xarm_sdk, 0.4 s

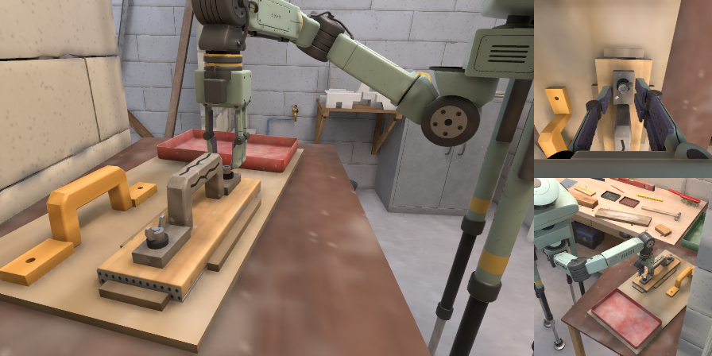R 588 355 987, 0 0 -100, -97 -24 0, 38. Base. Camera 266 811 1169, 42 -82 -38, -88 -47 2
arm.set_servo_cartesian([588.1, 354.8, 987.4, -180.0, 0.0, -76.2])
arm.set_gripper_position(271)
base.move(0.0, 0.0, 0.0)

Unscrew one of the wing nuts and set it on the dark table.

arm.set_servo_cartesian([588.0, 354.8, 975.5, -179.9, 0.0, -76.2])
base.move(-0.1, 0.1, 0.0)
